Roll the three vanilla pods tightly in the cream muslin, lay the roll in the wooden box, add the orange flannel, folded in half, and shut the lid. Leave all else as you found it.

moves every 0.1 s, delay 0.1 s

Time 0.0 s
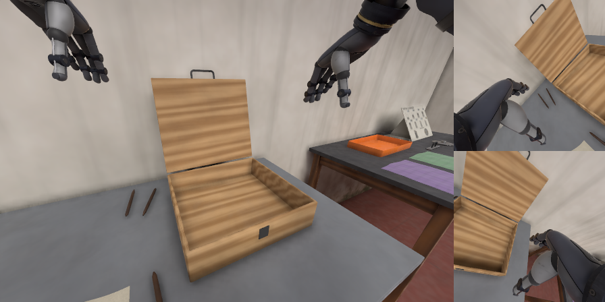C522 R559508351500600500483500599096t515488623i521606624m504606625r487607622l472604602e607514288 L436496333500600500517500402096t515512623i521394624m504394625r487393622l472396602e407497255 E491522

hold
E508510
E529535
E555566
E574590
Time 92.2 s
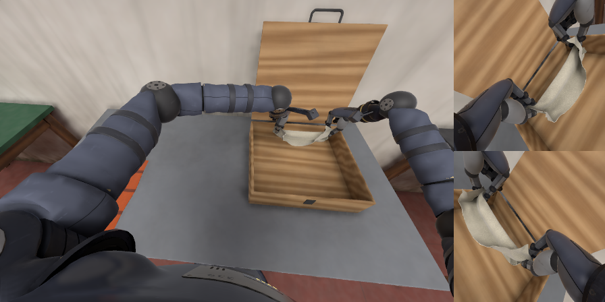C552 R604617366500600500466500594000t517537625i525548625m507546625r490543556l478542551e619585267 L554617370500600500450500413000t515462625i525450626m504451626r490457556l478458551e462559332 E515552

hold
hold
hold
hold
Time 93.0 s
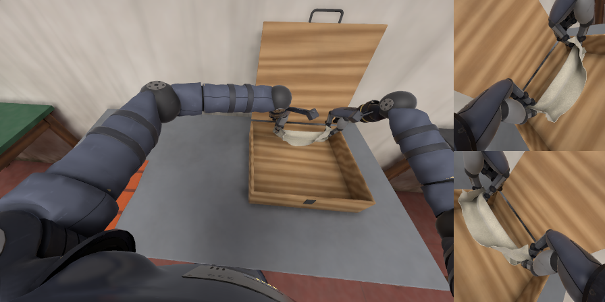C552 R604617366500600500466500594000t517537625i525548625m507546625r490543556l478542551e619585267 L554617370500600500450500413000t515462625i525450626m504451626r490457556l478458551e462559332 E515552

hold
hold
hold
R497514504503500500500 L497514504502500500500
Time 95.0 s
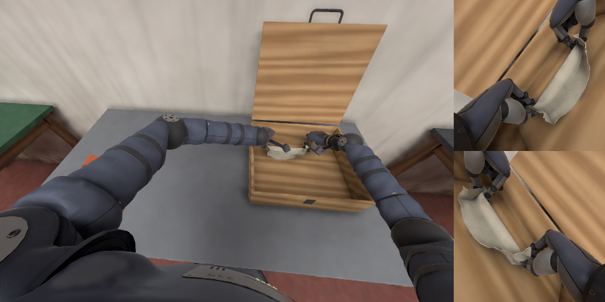C552 R598653375501599516467486593000t517537625i525548625m507546625r490543556l478542551e608601267 L549652380502599516450515415000t515462625i525450626m504451626r490457556l478458551e463579328 E515552

R500501500 L500501501
hold
hold
hold
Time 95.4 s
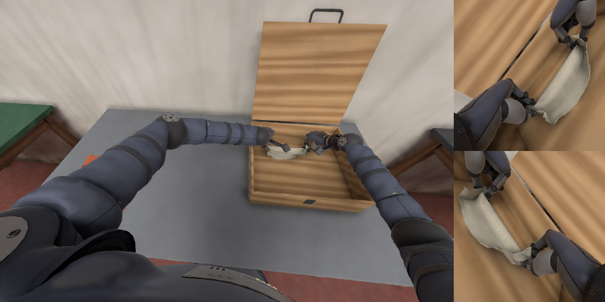C552 R598653375501599515467486593000t517537625i525548625m507546625r490543556l478542551e608601267 L549652380502599516450515415000t515462625i525450626m504451626r490457556l478458551e463579328 E515552

L500500500
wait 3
Rt500519493i496492497m498493496 Lt502480493i496509497
Rt499507497i499503501m499504500r500499502l501499502 Lt501492497i500497501m502499498r500502502l500501501
Rt498487500i500521502m501523502r500498506l501497504 Lt500513500i500480502m502481501r500501504l501502505
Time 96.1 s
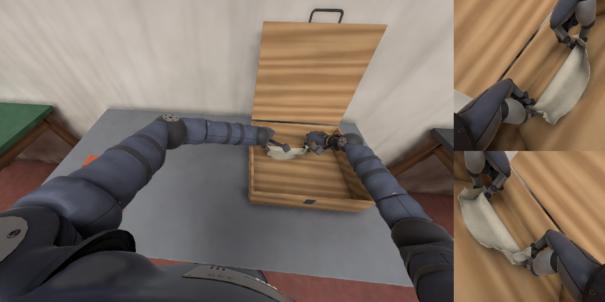C552 R598653375501599515467486593000t517537625i525548625m507546625r490543556l478542551e608601267 L549652380502599516450515415000t515462625i525450626m504451626r490457556l478458551e463579328 E515552

Rt498473500i500533501m500535501r500497507l500499505 Lt500525499i501472500m502471500r500502509l501503506
Rt499470500i499530499m500529500r500499508l500499504 Lt499530500i501471499m501474500r500501505l501502507
Rt500480499m498518498r500500505 Lt500520499i498485498m500481499
Rt500488499i499507499m499507499l500500502 Lt500508499i499491499m500491499r500500502
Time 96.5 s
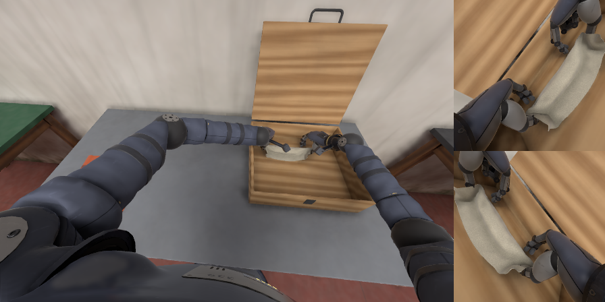C552 R598653375501599515467486593033t515523625i525571627m508572627r490540562l478540555e608601267 L549652380502599516450515415032t515477625i525430627m506430626r490459562l479461556e463579328 E515552

Rt500493499 Lr500501503
Rr500500501l500500502 Lr500500502l500499501
Lr500500502
R500499500 L500499500r500500501
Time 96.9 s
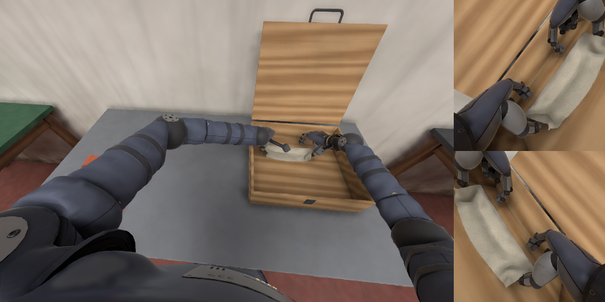C552 R598653375501599515467486593060t515508624i524583626m506583625r490540566l478540558e608600267 L549652380502599516450515415058t515490624i524417625m506417625r490460565l479461559e463579328 E515552

R500492500t501499500 L500494500
R500483500t501501501 L499487499
R500478499t500503501l501499501 L499482498
R499475496t500503501 L499477497
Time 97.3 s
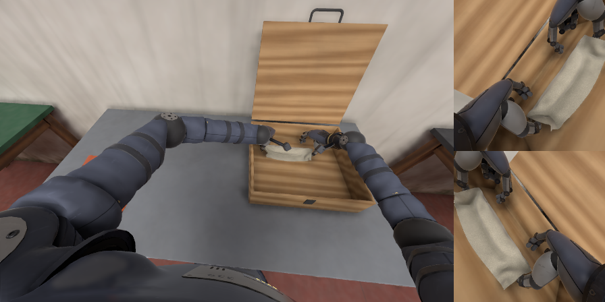C552 R598649374501599515467486593061t515507624i524583626m506583625r490540566l478540559e609600266 L548649379502599516450515415058t515490624i524417625m506417625r490460566l479461560e462578328 E515552

R498468490t500503500 L500468493
R496463483 L498460489499500501500e491475508
R487468474499505501500 L494455487e487471508
R477478466499509502500 L488455484499500500500e479475506
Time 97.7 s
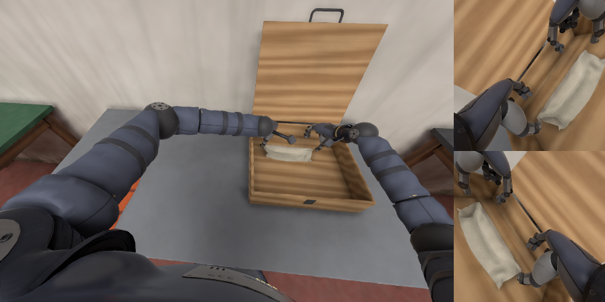C552 R597636370502599516467486593058t515510624i524583626m506583625r490540566l479539560e615597262 L548635376501599516450514415058t515490624i524417625m506417625r490460566l479461560e458570331 E515552

R469491463499512502500 L478461482496500500500e472476505
R465500463498514503500 L468469481492500501500
R465504465498514503500 L463476481491500501500
R468504468498513502500 L463482482492500501500
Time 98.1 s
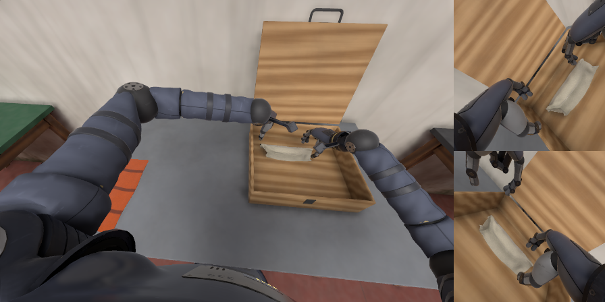C552 R587630357501599514481486597057t516510624i524583626m506583625r490540566l479539560e619600252 L541619370501599512450511414058t515490624i524417625m506417625r490460566l479461560e446559334 E515552

R475503474499510502500 L471488486493500501500
R484502483499506502500 L481492490495500501500
R493502492499503501500 L491496495497500501500
L498499499
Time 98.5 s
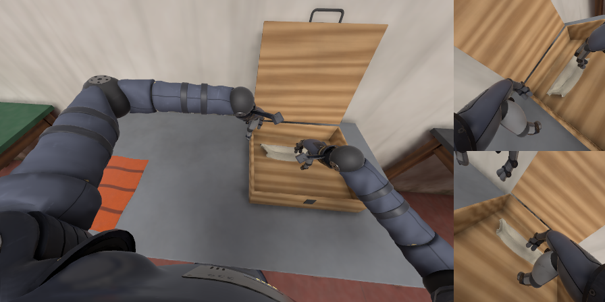C552 R574631343500599513500487599057t516510624i524583626m507583625r490540566l479539560e617606246 L526612362500600501450501413058t515490624i524417625m506417625r490460566l479461560e433555332 E515552

hold
R499500500
hold
hold
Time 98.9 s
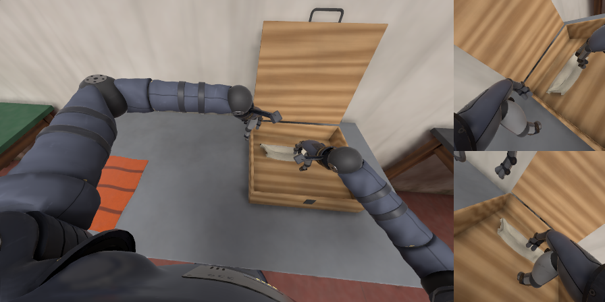C552 R573631342500599512501488599057t516510624i524583626m507583625r490540566l479539560e616606246 L525611361500600500450500413058t515490624i524417625m506417625r490460566l479461560e432555332 E515552

hold
R499500500
hold
hold
hold
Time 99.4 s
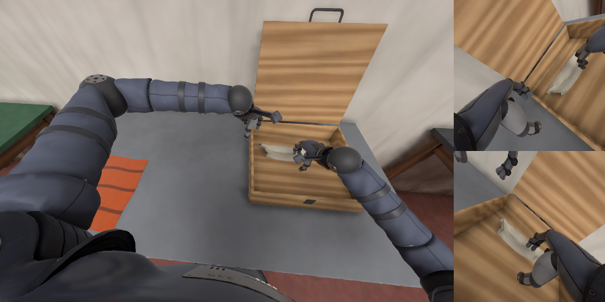C552 R573631342500599512501488599057t516510624i524583626m507583625r490540566l479539560e616606246 L526611361500600500450500413058t515490624i524417625m506417625r490460566l479461560e432555332 E515552

Rt506503501i500505500m500502500
Rt531519499i501522496m500512501r500498506l500500502
Rt551543486i502542487m499537498r498510535l499501517
Rt549564467i502549476m498557486r494553553l491525541
Rt519572454i502538476m498551481r493597530l482568535
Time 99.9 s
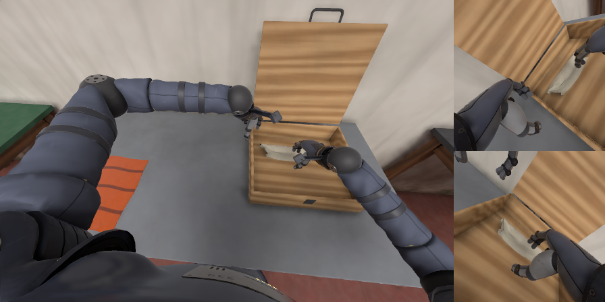C552 R573631342500599512501488599059t545526624i525604622m506597627r490538576l479538564e616606246 L526611361500600500450500413058t515490624i524417625m506417625r490460566l479461560e432555332 E515552

Rt490558460m499530483r494595497l480580510
Rt487531477i500508492m499511491l487560486
Rt486512493i500503497m500508492l497520487
Rt493503500i500502498r500505495l501506494
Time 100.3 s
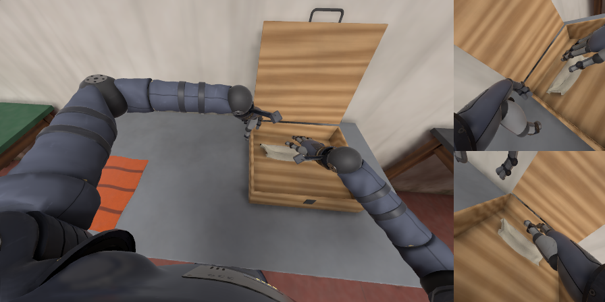C552 R573631342500599512501488599031t566598577i527641599m505647609r483634607l460609598e616606246 L526611361500600500450500413058t515490624i524417625m506417625r490460566l479461560e432555332 E515552

R499507501r500502498l501504496
R498518504t498501500l500504496
R496528508
R495534510
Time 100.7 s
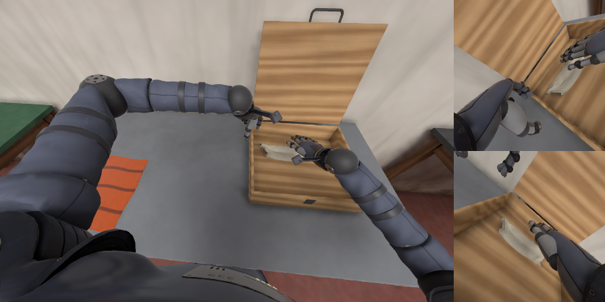C552 R573635343500599512501488599030t556604575i527643597m505653602r482644598l460622586e615608246 L526611361500600500450500413058t515490624i524417625m506417625r490460566l479461560e432555332 E515552

R496534509
R497530506
R498525503
R499520501
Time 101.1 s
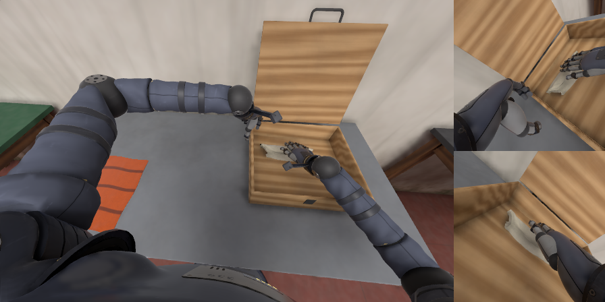C552 R571650347500599512501488599030t556604574i527643597m505653602r482644598l460623585e609612246 L526611361500600500450500413058t515490624i524417625m506417625r490460566l479461560e432555332 E515552

R500513500500500500500
R500505500
hold
hold
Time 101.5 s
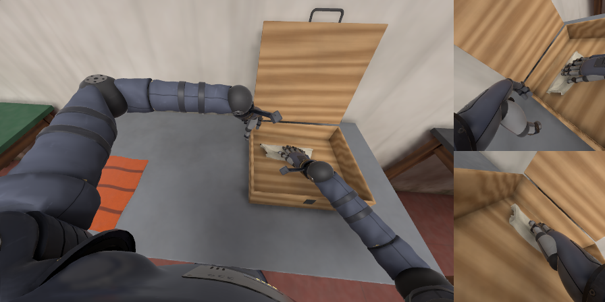C552 R571656347500599512500488599029t556604574i527643597m505653602r482644598l460623585e608614245 L526611361500600500450500413058t515490624i524417625m506417625r490460566l479461560e432555332 E515552

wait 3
R501500500
hold
R501499500
hold
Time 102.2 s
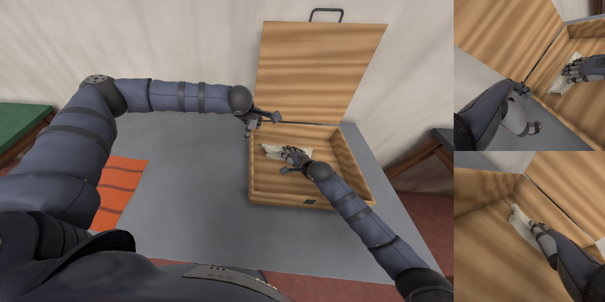C552 R571656347500599512501488599029t556604574i527643597m505653602r482644598l460623585e608614245 L526611361500600500450500413058t515490624i524417625m506417625r490460566l479461560e432555332 E515552

hold
R500501500
R500503500
R500505500
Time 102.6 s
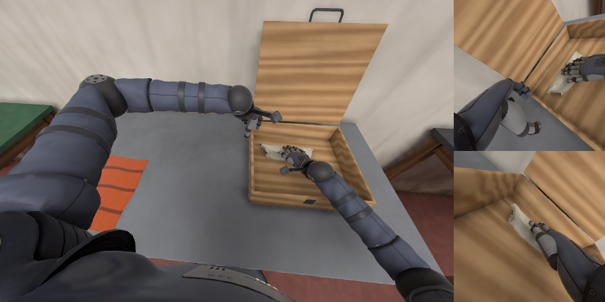C552 R571656347500599512501488599029t556604574i527643597m505653602r482644598l460623585e608614245 L526611361500600500450500413058t515490624i524417625m506417625r490460566l479461560e432555332 E515552

R500505500
R499505500
R499505499
R500506499
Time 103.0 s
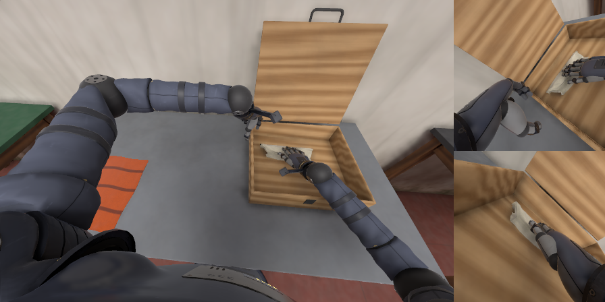C552 R571658347500599512500488599030t556604574i527643597m505653602r482644598l460623585e607614245 L526611361500600500450500413058t515490624i524417625m506417625r490460566l479461560e432555332 E515552

R500506500
R500505500
hold
hold
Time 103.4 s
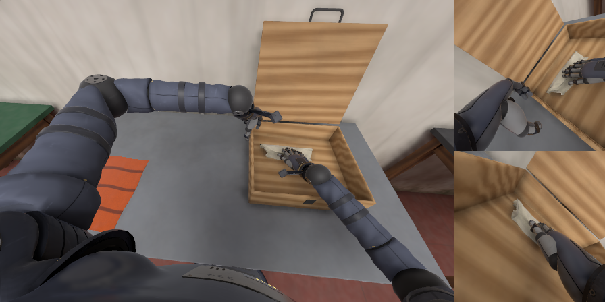C552 R571660347500599512501488599030t556604574i527643597m505654601r482644597l460623585e607615245 L526611361500600500450500413058t515490624i524417625m506417625r490460566l479461560e432555332 E515552

R500501500
Rm499498502
hold
R500502500
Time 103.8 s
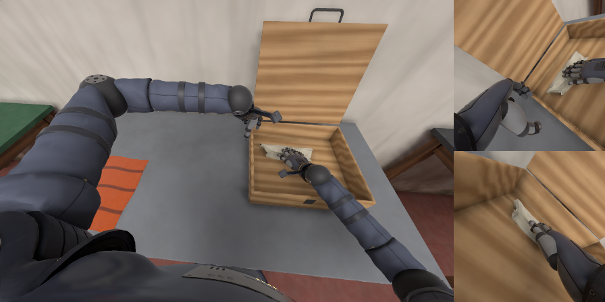C552 R571660347500599513501487599030t556604574i527643597m505654601r482645597l460623585e607615245 L526611361500600500450500413058t515490624i524417625m506417625r490460566l479461560e432555332 E515552

Rm500498502
R500501500m500498503
hold
Rm500497503
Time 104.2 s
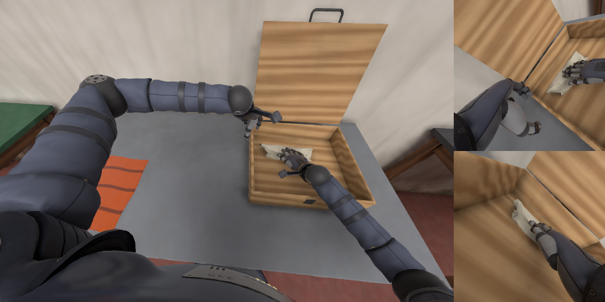C552 R571661347500599513500487599030t556604574i527643597m504655601r482645597l460623585e607615244 L526611361500600500450500413058t515490624i524417625m506417625r490460566l479461560e433555332 E515552

Rm500497504
hold
Rm500497504
R500501501m500497503
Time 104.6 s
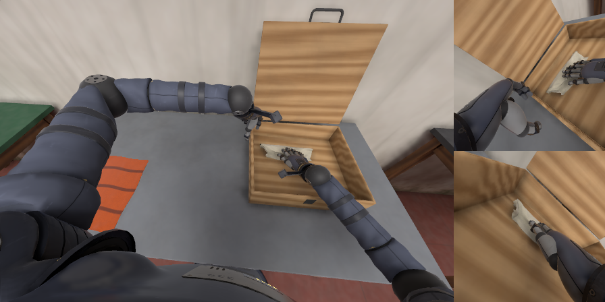C552 R571660347500599513501487599030t556604574i527643597m504655601r482645597l460623585e607615244 L526611361500600500450500413058t515490624i524417625m506417625r490460566l479461560e433555332 E515552

R500502507m500498502
R501503515m500497503e497496514
R502503519m500496503
R503502520m500496504
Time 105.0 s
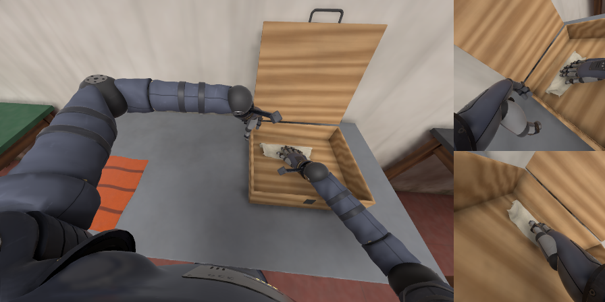C552 R571661352500599513500487599030t556604574i527644596m504654602r482645597l460623585e606615247 L526612361500600500450500413058t515490624i524417625m506417625r490460566l479461560e433555332 E515552

R502502520
R502503520
R502503520
R502502519i500499501
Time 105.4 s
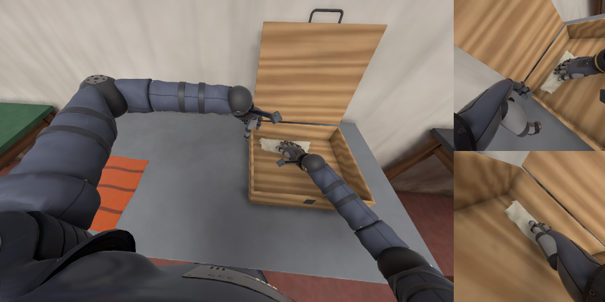C552 R572661361500599513500487599030t556604574i527644596m504653602r482645597l460623585e603614255 L526612361500600500450500413058t515490624i524417625m506417625r490460566l479461560e433555332 E515552

R502493514
R501482507
R500472502m500499501
R500467497m500502498
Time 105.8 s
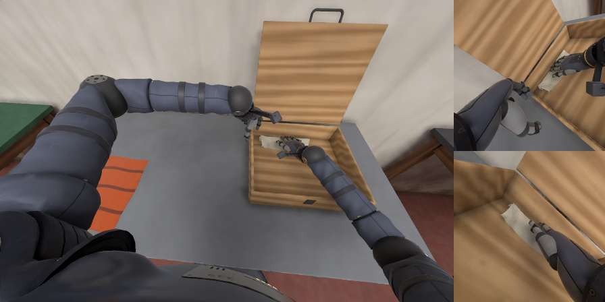C552 R572656365500599512500488599028t556604574i527643597m504651605r482645597l460623585e601612259 L526612361500600500450500413058t515490624i524417625m506417625r490460566l479461560e432555332 E515552

R499460489
R497454481m500502498
R492456471m500501499e518491490
R486462462e517493486
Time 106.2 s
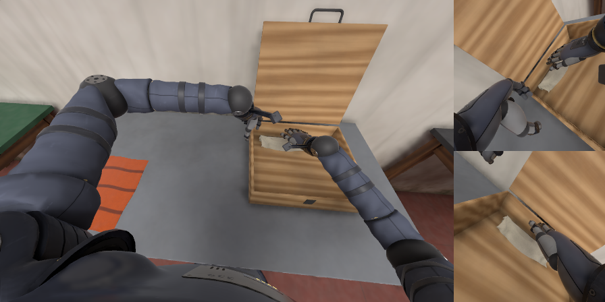C552 R572638359500599513501487599029t556604574i527643597m504653603r482645597l460623585e607608259 L526612361500600500450500413058t515490624i524417625m506417625r490460566l479461560e432555332 E515552

R482469456
R480476454
R483483462
R488488473
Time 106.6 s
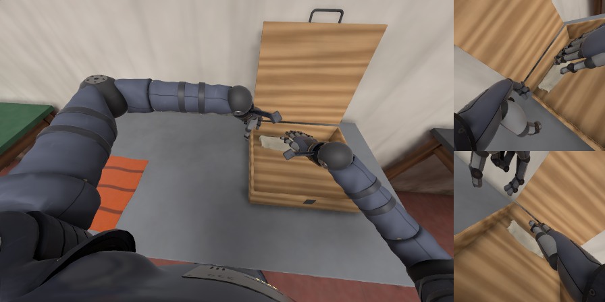C552 R565626342500599513501487599029t556604574i527643597m504653602r482645597l460623585e612607252 L526612361500600500450500413058t515490624i524417625m506417625r490460566l479461560e432555332 E515552

R494494486
R498499496
hold
hold
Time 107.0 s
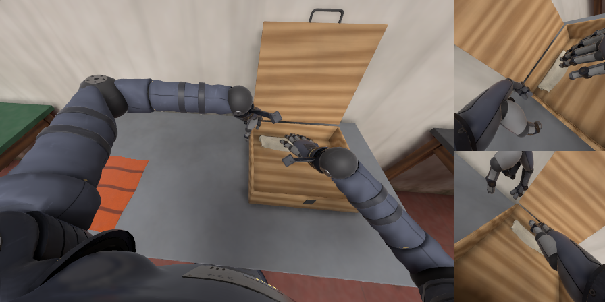C552 R562623335500599512501488599029t556604574i527643597m504653602r482645597l460623585e613607249 L526612361500600500450500413058t515490624i524417625m506417625r490460566l479461560e432555332 E515552

hold
hold
R500499500
hold
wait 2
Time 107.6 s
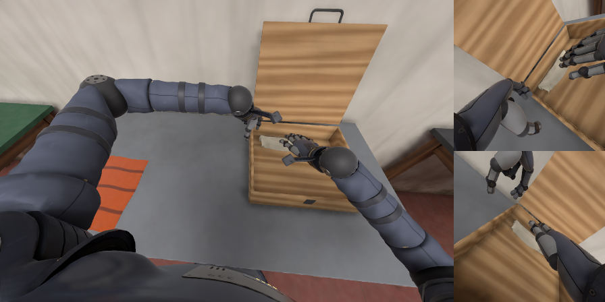C552 R562623335500599512501488599029t556604574i527643597m504653602r482645597l460623585e613607250 L526612361500600500450500413058t515490624i524417625m506417625r490460566l479461560e432555332 E515552

Rt502499500i500499501
Rt517483510i499492509m500495505r500494507l500499501
Rt522455528i498481518m501481515r502456523l502482514
Rt504426543i498472522m502465520r505411508l509445517
Rt462409542i498472519m502463517r507407469l517421489
Rt441423524r506440449l515436462
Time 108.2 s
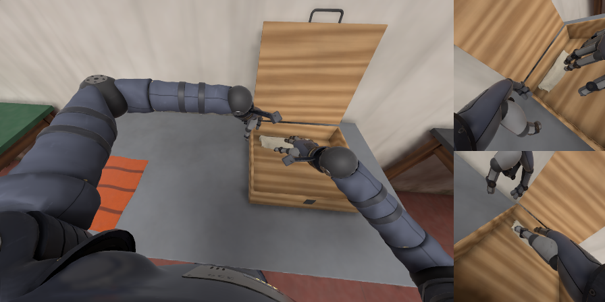C552 R562623335500599512501488599050t577566599i525627613m505635616r484601620l463603600e613607250 L526612361500600500450500413058t515490624i524417625m506417625r490460566l479461560e432555332 E515552

Rt455453507i499489505m500485503r503480461l513471461
Rt475478497l507496479
Rt490492498r500499494l502500494
R502500502t494508500i500493501m500492500l501500496 L502501501t500498500
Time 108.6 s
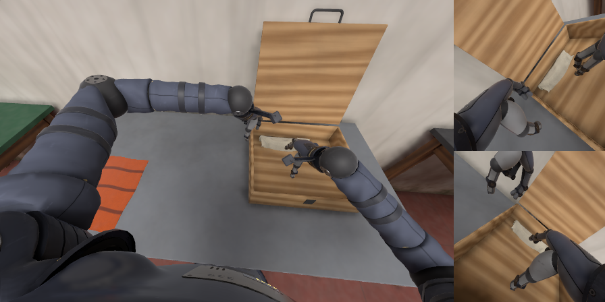C552 R562623335500599512501488599096t521491624i524606624m506607625r490540570l478539564e613607250 L526612361500600500450500413058t515490624i524417625m506417625r490460566l479461560e432555332 E515552

R507501508499499500500t497516501i500488501m500487500 L506502504500499500500t500493500i500503500m500503500r500500499l500500499
R513502515499498500500i500488501m500488500 L511503507500498500500t500497500m500502500r499500500l500501500
R519504522499497500500t499512500i500489500m500488500 L516504509500497500500t500496500i500502500r500500499
R523505526498496500500t499512500i500489500m500488500 L519506511501496500500t500490499i499505499m500505499r500500498l501500499
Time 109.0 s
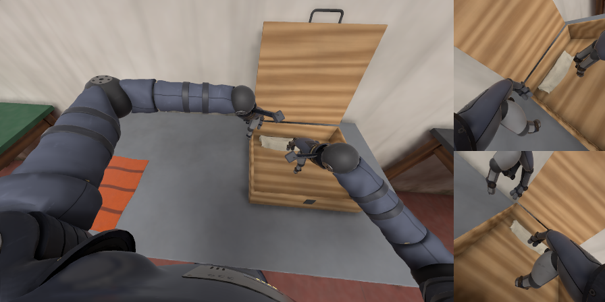C552 R565623339500599511499489599077t516503625i524595626m506595625r490540566l479539560e614606251 L528613363500600500451500413052t515486624i524419625m506418625r490460566l478461559e436556333 E515552

R525506528498496500500t500507500i500489500m500488500 L522507513501496500500t500499500i500501500m500501500r500500501l501500500
R525506529498496500500t500506500i500490500m500490500 L523507515500496500500t500493500i500505500m500504500r500500499l500499499e527502501
R525505529498496500500t500503500i500496500m500495500 L524508515500496499500t500505501i500500501m500500501r500500501l500500501e528503500
R525505529499496500500t500499500i500500499m501500500 L522511515501495499500e527507499
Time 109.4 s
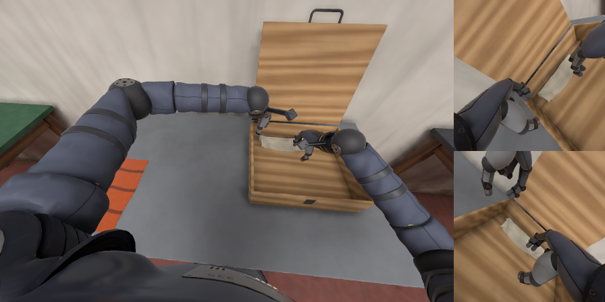C552 R575627351499600507493493599054t515513625i523582626m506582625r490540566l479539560e615602255 L537616369500600500457500410045t515481624i524421625m506421625r490460565l479461559e447558333 E515552

R525506529499496499500t500506500i500498500m500497500r500500499l500500499 L520514515501496500500i500499500r500500501e527509498
R525505529498496499500t500501500i500499500m500499500l500500499 L517516516501497500500t500502500e525510497
R525505529498496500500t501507499i500495500m500496499r500501499l500500499 L512520515e519512496
R524505528499496500500t500499500i500499500m500500501r500500501l500500501 L508521513e514512496
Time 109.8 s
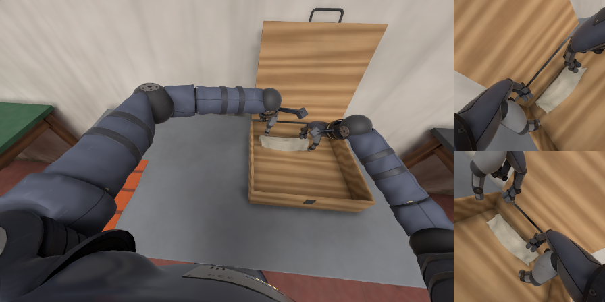C552 R587629364500600504486496599047t515516625i523579625m506578625r490540566l479539559e614598263 L547621376500600500462500407048t515485625i524422626m506421626r490460566l479461560e459561333 E515552

R522505526499497499500m500501500r500500501l500500501 L505519511e513510497
R518504521499497499500m500501500 L504514508
R513502515 L502510505
R509501509500499500500 L501506503
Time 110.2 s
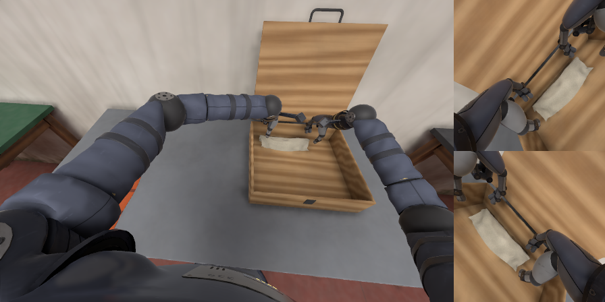C552 R596631375500600501481499598047t515516625i523578625m506579625r490540566l478539560e610593273 L549630381500600501462501407048t515485625i524422625m506421626r490460566l479461560e465566331 E515552

hold
L500500500
hold
hold
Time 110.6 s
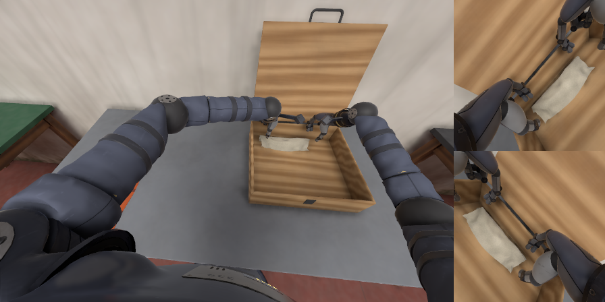C552 R599631378499600501480499598047t515516625i523578625m506578625r490540566l478539560e608591275 L550631382500600501462501407048t515485625i524422625m506421626r490460566l479461560e466567331 E515552

R500512502 L500512502
R500524504 L500524505
R500531506 L500531505
R500532506 L501532505
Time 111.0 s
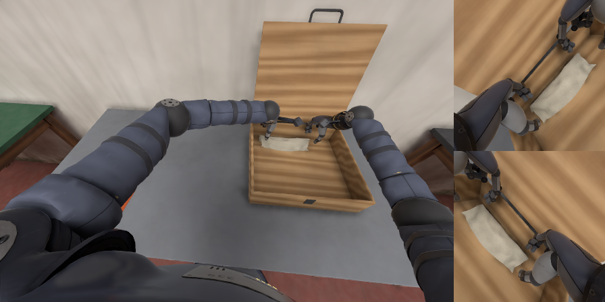C552 R599636379499600501480499598047t515516625i523578625m506578625r490540566l478539560e607593276 L550636383500600501462501407048t515485625i524422625m506421626r490460566l479461560e467570330 E515552

R500530504 L500530504
R500525502 L500525502
R500519501m500501501 L500519502
R500514501 L500514502
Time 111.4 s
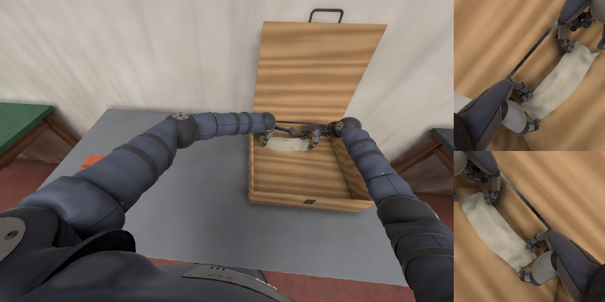C552 R599649381499600501480499598047t515516625i523578625m506577625r490540566l478539560e602595278 L550649385500600501462501407048t515485625i524422625m506422626r490460566l479461560e471577327 E515552

R500507501
Rm500501500 L499503501m500498499
hold
hold
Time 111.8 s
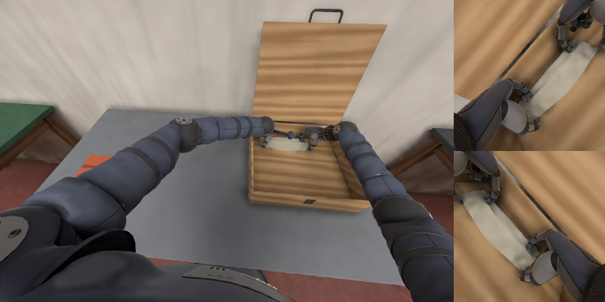C552 R599653381499600501480498598047t515516625i523578625m507578626r490540566l478539560e600596279 L550653385500600502462502407047t515485625i524422625m506423625r490460566l479461560e473579326 E515552

Lm500497500
Lm500496501
R500502501m499501500
hold
R500503501i501501500 Lm500496500
Rm500501499 L499502502
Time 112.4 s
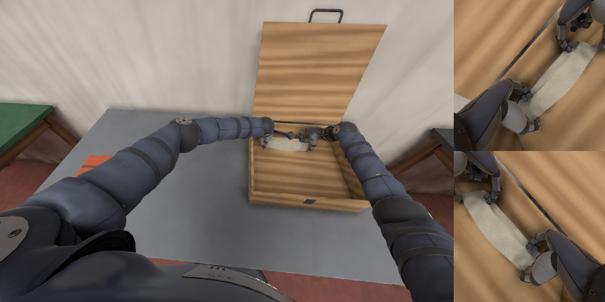C552 R599653381499600502480498598047t515515625i523578625m506578626r490540566l478539560e601596279 L550653385501600502462502407048t515485625i524421625m507422625r490460566l479461560e473579326 E515552

Lm499496500
hold
R500503502m500502500
hold
Ri500501500
hold
